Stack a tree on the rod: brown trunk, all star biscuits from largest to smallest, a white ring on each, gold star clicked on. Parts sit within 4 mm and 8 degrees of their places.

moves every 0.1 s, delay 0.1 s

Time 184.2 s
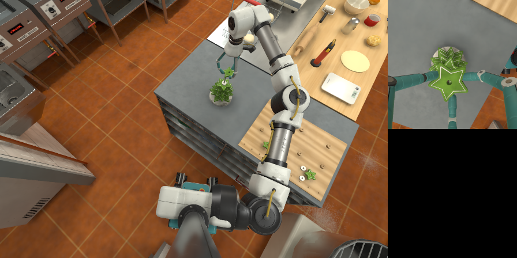C569 R540691407502600497432500427045t500467699i523513698m477514698e577634329

hold
hold
hold
hold
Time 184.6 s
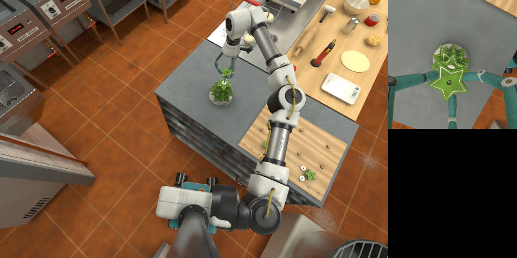C568 R539692407502600498432500427045t500467699i523513698m477514698e576635330

hold
R499499498
hold
hold
hold
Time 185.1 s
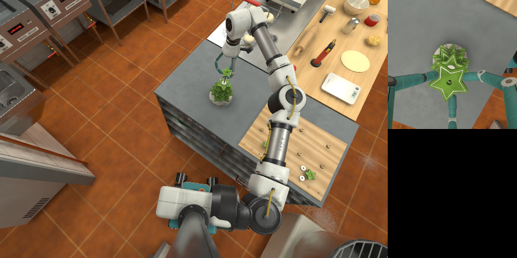C568 R539692407502600498432500427045t500467699i523513698m477514698e577635329

R497501498501500500500
R497504497
R497507497
R498509498501500500500
R498516499
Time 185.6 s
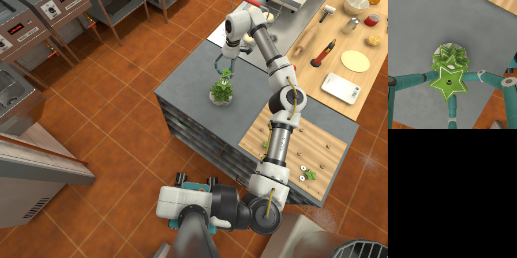C568 R539694407502600499432501427045t500467699i523513698m477514698e578636329

R499524498
R499534498t500514497i498491499
R499540499
R499535499
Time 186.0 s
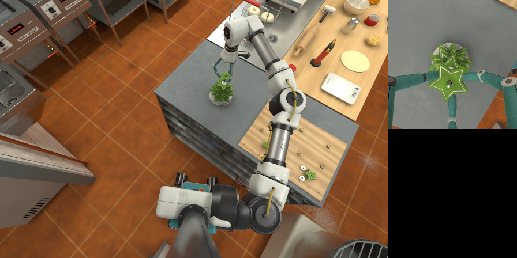C568 R539703407502600499432501427045t500467699i523513698m477514698e580641329

R498526499t500511498i499494499m502493499
R498513499t500504500i500498500m501498500
R498505498t500499500i501500500m499500500
Rt500499500i501500500m499500500
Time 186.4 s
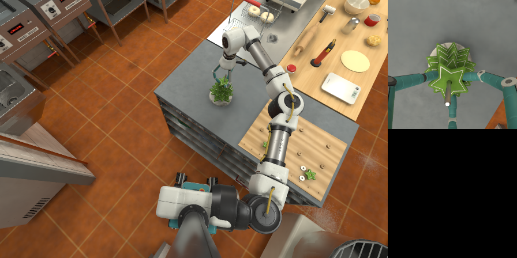C568 R539712407502600499432501427046t500466699i523513699m477514699e580645329

Rt500499500i502501500m498501500
R499499499t500498500i502501500m497501500
Rt500495500i507503500m493503500
Ri508504500m493504500
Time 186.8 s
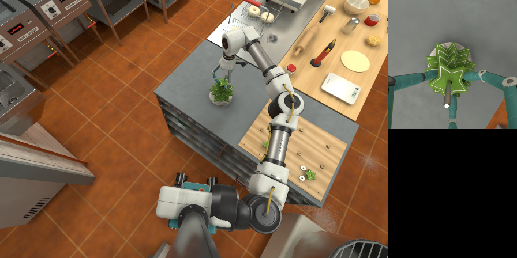C568 R539712407502600499432501427051t500464700i525515699m475515699e581645329

Rt500498500m494503501
Rt500501500i503502501
hold
hold
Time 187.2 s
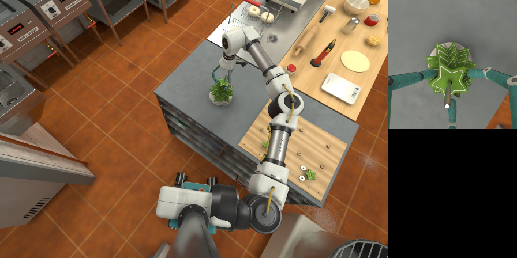C568 R539712407502600499432501427065t500461700i533519700m467519700e581645329

R501488493t500501500
R503479485
R509477467
R516484451t500503500i497498500m503498500
R525494441500498500500t500508500i492496500m508496500
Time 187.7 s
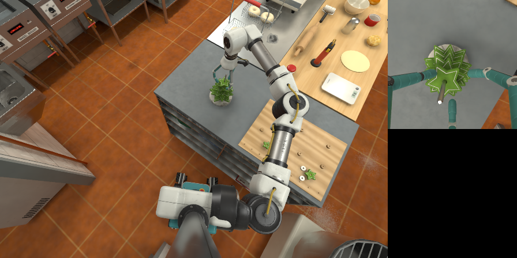C569 R541707400502600500432502427064t500461700i533519700m467519700e591643324

R532500440499496501500t500502500i498499500m502499500
R537506443499495501500t500506499i492495498m508496498
R541510446499494500500t500503500i497498500m502498500
R542512447499493500500t500505500i497498500m504498500
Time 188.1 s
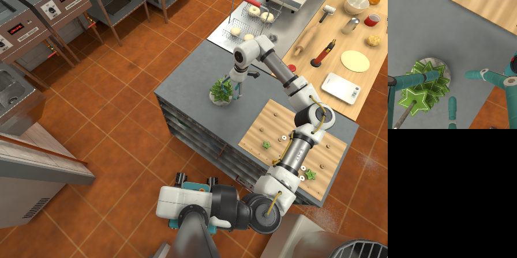C568 R550706383502600501434502425051t500467699i527516699m473516699e606644315

R543512448499493500500t500501500i498499500m501499500
R542512448498493500500t500506499i492495498m508495498e543506448
R543512448498493500500t500501500i498499500m501499500
R542512449499493500500t500505499i495497499m506497499
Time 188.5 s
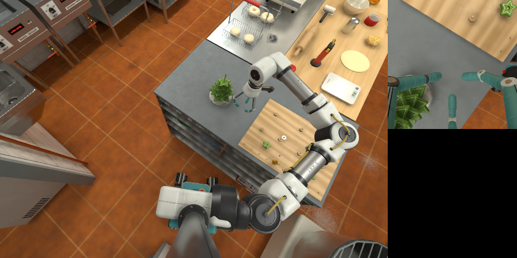C568 R565711365502600501441502419039t500472699i521512699m478513698e622647298

R542512448499493500500t500499500i504503501m497502501
R542512448499493500500t500498501
R543512448499494500500
R543512449499494500500
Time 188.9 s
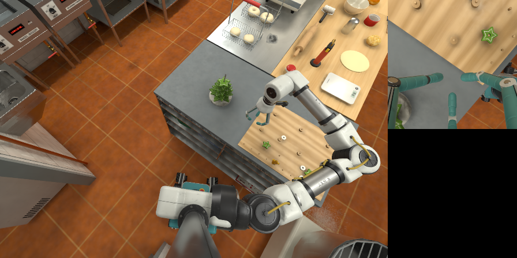C568 R580716348501600500448501415039t500473699i522513699m478513699e634649278

R543511449499493500500i501500500
R542511449499493500500
R542512448499493500500
R542512449500493500500
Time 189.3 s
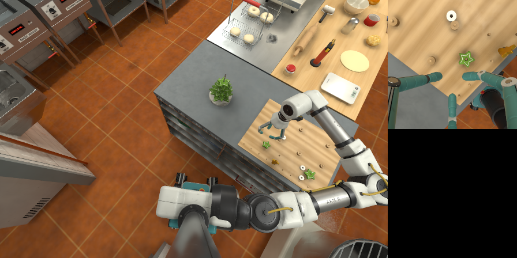C568 R595721330501600500455500411042t500472700i524514699m477513699e640651255

R542511449500493500500
R543511449500493500500
R543511449500493500500
R543512448499493500500e487498432
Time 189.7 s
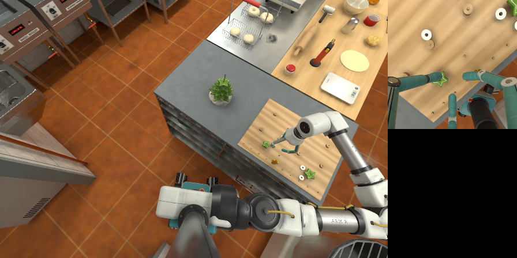C568 R610725313501600500463500407042t500472700i524514699m477513699e640650230

R542512448499493500500
R542512449500494500500
R542512449500494500500
R542513449500493500500e477496449
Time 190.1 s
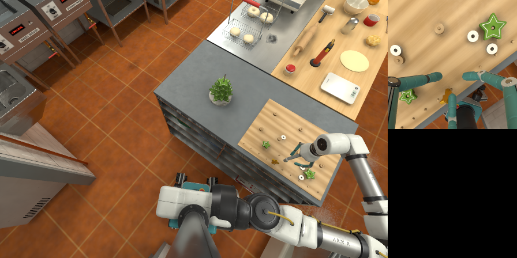C568 R625730296500600500471500404042t500472700i524514699m477513699e635649208

R540516452500493500500e478498457
R531521463500495500500e484499470
R520525475e491501484
R510519488
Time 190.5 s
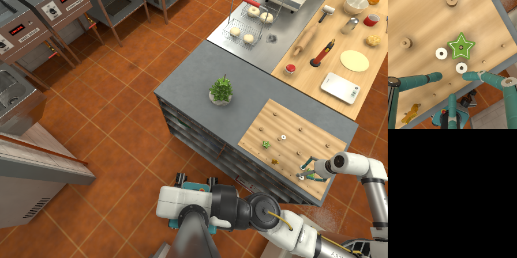C568 R639736280499600500478500402042t500472700i524514699m477513699e627648193

R503510495500499499500
hold
hold
hold
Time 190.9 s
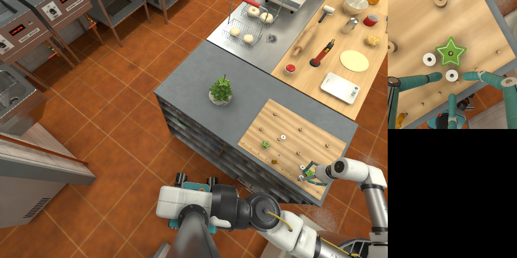C568 R642741277500600500479500402042t500472700i524514699m477513699e626649191

hold
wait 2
R499499502
hold
hold
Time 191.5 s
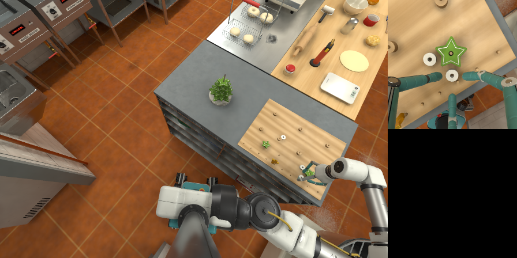C568 R642741277500600500479500402042t500472700i524514699m477513699e626649191

hold
hold
R498504499
R498509499
R498513499499500500500
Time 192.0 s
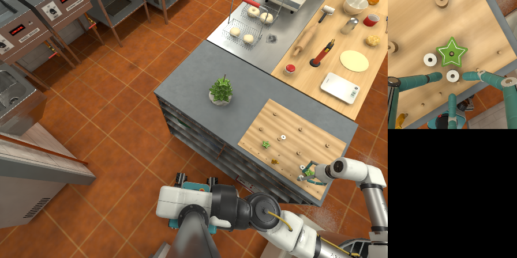C568 R642743277500600500479500402042t500472700i524514699m477513699e627649191

R499513499
R499514500
R499513500
R499509500
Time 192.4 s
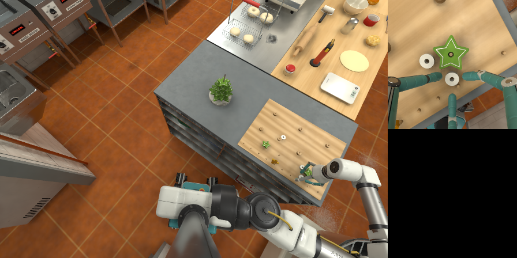C568 R642748277500600499479499402042t500472700i524514699m477513699e628648193

hold
hold
Rt500503499i498499500m502499500
Rt500506499i496498500m504498500
Rt500505500
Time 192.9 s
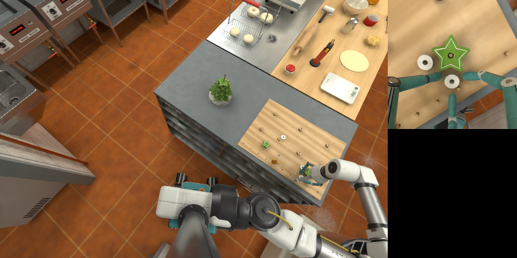C568 R642749277500600499479499402041t500473699i523514699m477513699e628648193

Rt500504500i496498500m503498500
Rt500504500i496498500m503498500
Rt500504500i496498500m503498500
Rt500504500i496497500m503498500
